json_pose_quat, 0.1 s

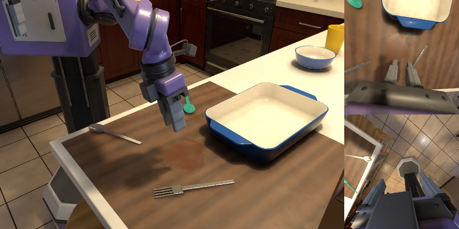R 416 80 1190, 0 0 -100, 0 -100 0, 94. L 573 530 1041, -3 22 -98, 77 62 12, 24. Camera 1085 581 1398, -83 -9 -55, -10 99 -1
{"right": {"position": [0.416, 0.080, 1.190], "rotation": [0.001, -1.000, 0.000, 0.000], "gripper": 0.094}, "left": {"position": [0.573, 0.530, 1.041], "rotation": [0.059, -0.425, -0.898, -0.093], "gripper": 0.024}}

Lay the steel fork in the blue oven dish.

{"right": {"rotation": [0.000, -1.000, 0.000, 0.000]}, "left": {"position": [0.617, 0.550, 1.003], "rotation": [0.058, -0.515, -0.846, -0.124]}}
